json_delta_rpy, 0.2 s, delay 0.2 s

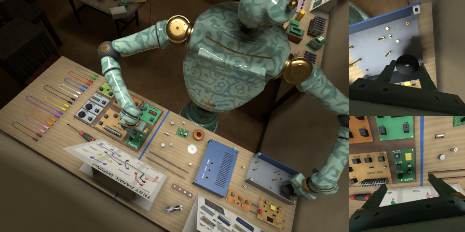R 394 -313 130, 0 1 -100, 0 100 1, 110. L 378 528 83, 5 -4 -100, 58 81 0, 58. Base. Camera 685 -91 1034, -45 -7 -89, -33 94 10

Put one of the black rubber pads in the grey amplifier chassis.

{"left": {"position": {"x": 0.1, "y": 0.3, "z": -3.2}, "grip": 0.48}}
